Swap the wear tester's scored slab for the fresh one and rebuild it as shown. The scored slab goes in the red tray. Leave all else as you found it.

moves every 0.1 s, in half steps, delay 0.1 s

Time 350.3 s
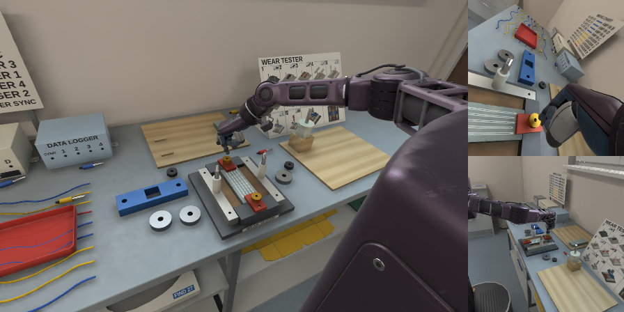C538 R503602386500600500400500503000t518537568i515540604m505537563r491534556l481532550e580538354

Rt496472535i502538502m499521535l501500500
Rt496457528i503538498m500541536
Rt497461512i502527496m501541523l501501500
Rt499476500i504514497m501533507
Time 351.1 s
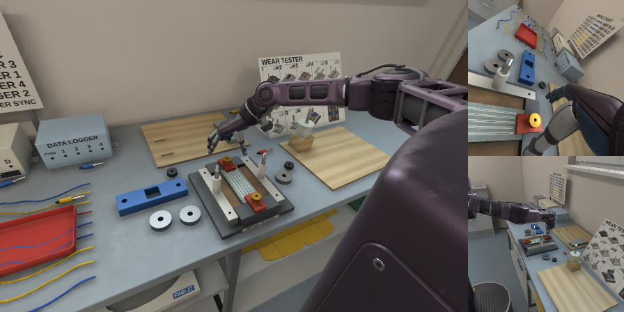C538 R503602386500600500400500503081t513490603i520589604m505589606r491534556l482533550e580538354

R500514498i500486501
R500516498t500513500i500487500m500488500
R498510498t499510500i500489500m500488501
Ri500495500m500490500
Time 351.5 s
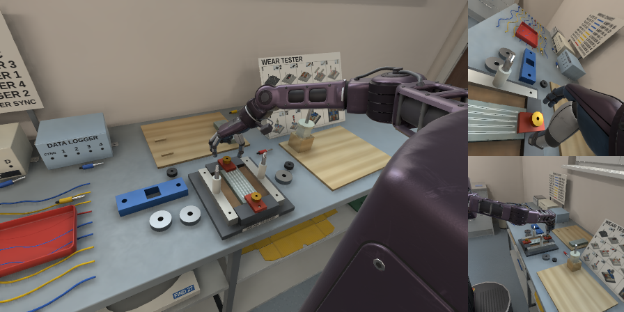C538 R503604386500600500400500503055t513506604i520573605m505575605r491534556l482533550e579540353

Rt500504500i500495500m500495500
Rt501506500i500498500
R500502498t500504500i500495500m500495500
R500516498t500504500i500495500
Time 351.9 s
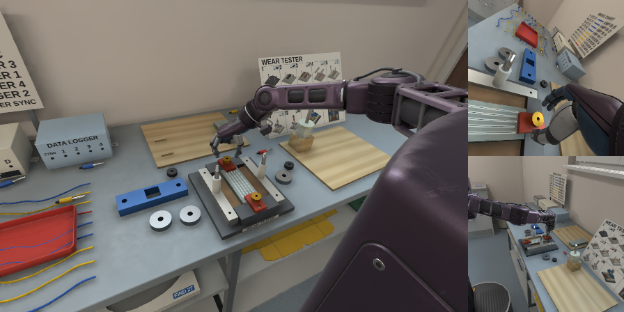C538 R503604386500600500400500503042t513514605i520568605m505568605r491534556l482533550e579540353

R498528496t500504500i500495500m500495500
R498524496t500504500i500495500m500495500
Rt500504500i500495500m500495500
Rt500504500i500495500m500495500
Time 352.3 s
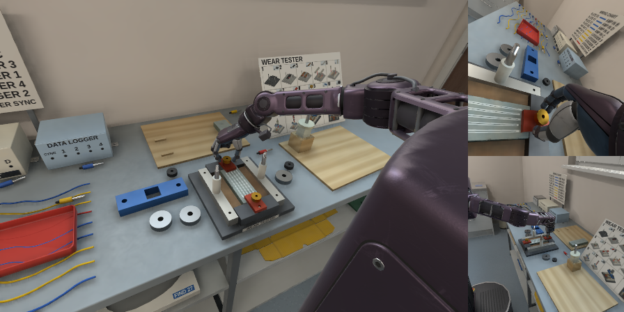C538 R503608386500600500400500503030t513518605i520561605m505561605r491534556l482533550e578542353

R500500496t500504500i500495500m500495500
Rt500505500i500495500m500495500
Rt500505500i500495500m500495500
Rt500501500i500499500m500499500
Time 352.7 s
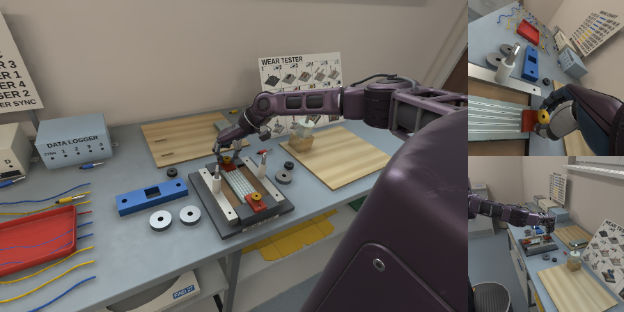C538 R503608386500600500400500503021t513522605i520556606m505555606r491534556l482533550e578543353

Rt501509497i499495498m500497498r500500499
Rt501517494i499492497m500493496r500500497l501500498
Rt502522493i499489497m500490496
Rt502520493l501500498
Ri498489497r500500498l501500498
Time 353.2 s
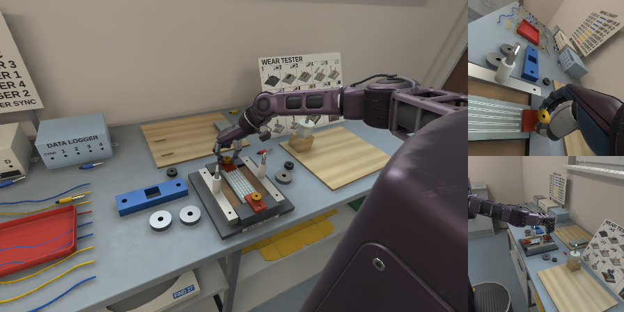C538 R503608386500600500400500503019t513524604i520555605m506554605r491534554l482533548e578543353

Rt502520493r500500498
R498498498500490500500r500500498l500500498
R498498498500474500500
R498498498500462500500r500500498l500500498
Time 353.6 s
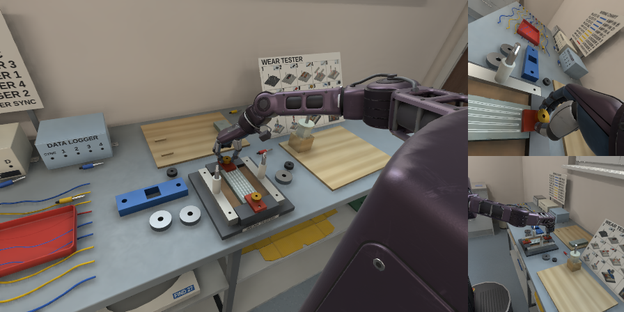C538 R503608386500600500400500502018t513524604i520555605m506554605r492534551l483533546e578543353

R500496498500458500500
R500494498500458500500
R500490498500458500500r500501498l500501499
R498484496500468500500e468492502
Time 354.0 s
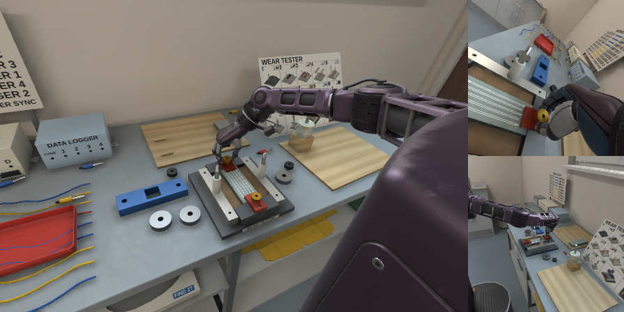C538 R503608386500600500403500476018t513524604i520555605m506554605r492534550l482533544e573546352

R498480496
R514476501502504500500
R534478508500522500500
R565484519500530500500
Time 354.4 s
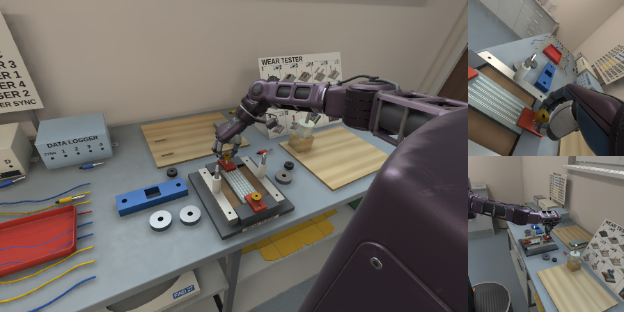C538 R503605386500600500407500463018t513524604i520555605m506554605r492534548l482534544e570544353

R592498527500532500500
R610508532500532500500e590494489
R616514534500534500500t503520493r500501499l500501499e589494483
R616516534500534500500
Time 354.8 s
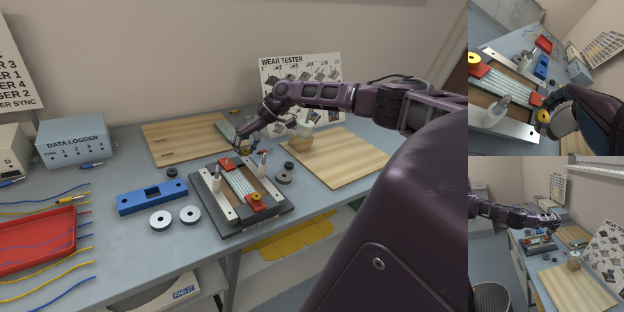C538 R519604391500600500401500483018t513524604i520555605m506554605r492534548l482534544e586542352

R616518534500536500500
R616518534500536498500
R614518534500536498500
R616518534500536500500e553498473
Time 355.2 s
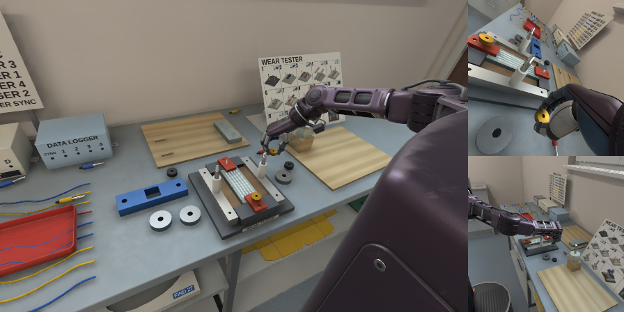C538 R542607398500600500400500507018t514524604i520555605m506554605r492535547l482535543e601543347

R616518534500536500500
R616516534500536500500
R614518534500536498500
R614520534502534498500
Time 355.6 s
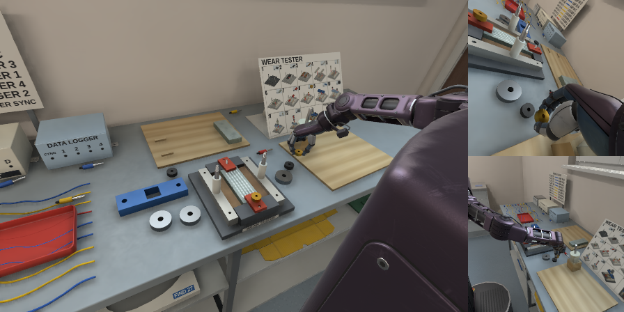C538 R564611405500600499405500530018t514524604i520555605m506554605r492535547l482535543e610543343

R614522534502532498500
R596526529502530500500
R571530520500532500500
R539528510500524500500
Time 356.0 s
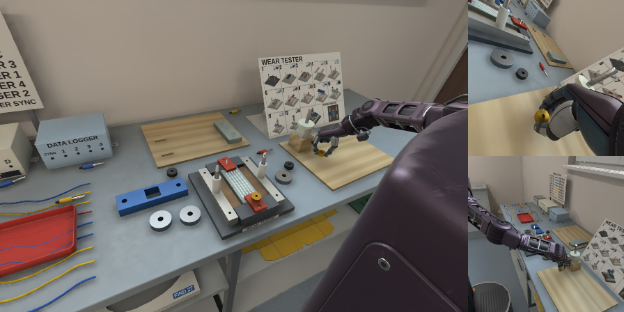C538 R586616411500600500414500550018t514524604i520555605m506554605r492535547l482535543e611546341

R514520503
R502514500
R498512498500502498500
hold
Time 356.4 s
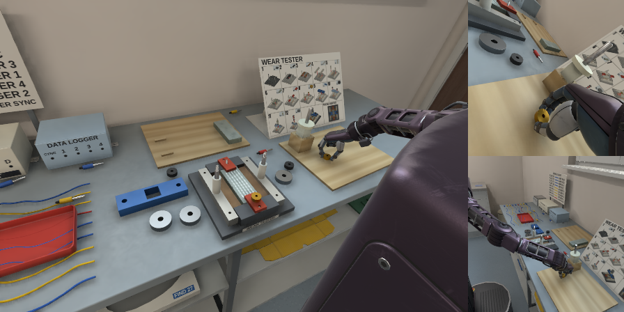C538 R591620413499600500419500559018t514524604i520555606m506554605r492535547l482535543e610550341

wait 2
Rt501514496i499492498m499494498r500501500
R498502498t500504499i500498499m500498499r500501500
Rt500499500i500501500m500501500r500499500
Rt500497500i500504500m501504500r500499500
R498500496t500495500i500506500m500506500
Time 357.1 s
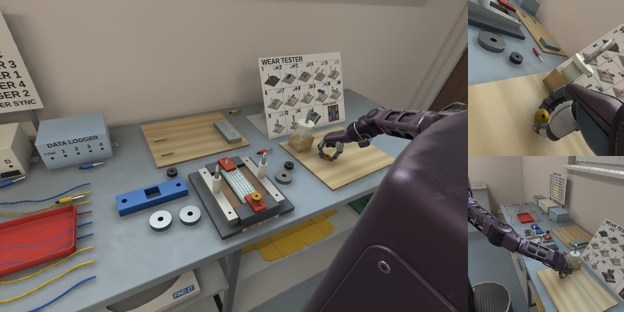C538 R591621413500600500420500560020t514522604i521556605m506554605r492536547l482535543e609550341

R498496496t499489500i499512500m500512500r500500502l500499501
R500484498t499488500i499512500m500508500r500499505l500498504
R496472494500498500500t499493500m500505500l500499503e518476497
R473460475502494500500t500499500i500501500l500500504e541460488
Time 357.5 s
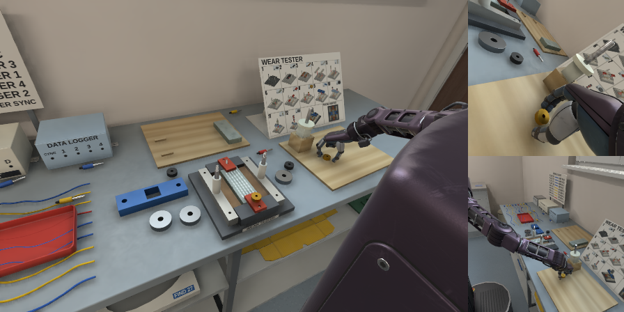C538 R591620413500600500420501560040t513513604i520566605m506565605r492535549l482534544e610549341

R447456451500488500500t500502500i500497500r500500502l501499503
R426460430500488500500r500500503l501499503
R417470418500488502500r500500502l500500501
R411476415500490502500r500500502l500500501
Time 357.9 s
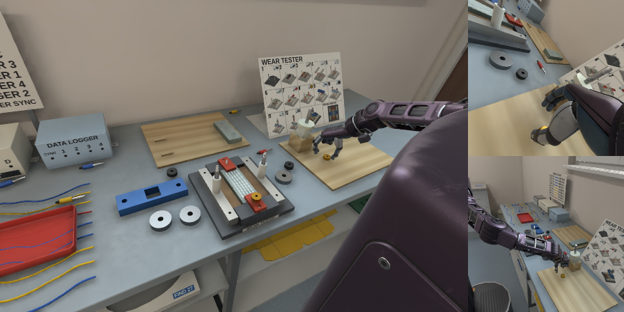C538 R583613406501600500417501555042t513512604i520566605m506566605r492534554l482533549e619541337

R411480417498488502500l500500501
R409480417498488500500
R411482417500488500500e504482500
R409482417500488500500
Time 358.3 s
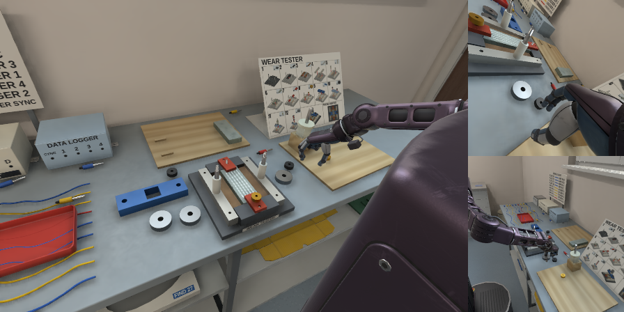C538 R567609390500600500413500549041t513512604i520566605m506566605r492534555l482533550e624536333

R409480415498488502500
R411482417498488500500
R411482417500488500500
R409482417500488500500
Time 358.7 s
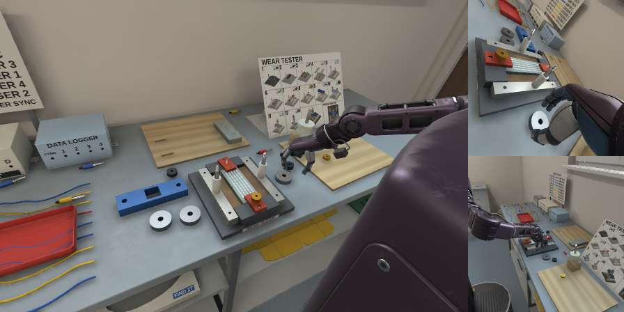C538 R550605375500600500409500542041t513512604i520566605m506566605r492534555l482533550e623535335

R409482417498488502500
R413486419498490500500
R416490422500490500500e452514533
R430502436500490500500e453516529
